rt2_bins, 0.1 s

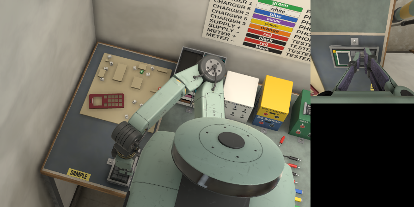R 261 267 47, 1 -1 -100, -100 1 -1, 9. Base. Camera -330 93 1525, 50 9 -86, 26 -96 5

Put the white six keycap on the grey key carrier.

0 128 128 128 129 128 128 237 128 128 128
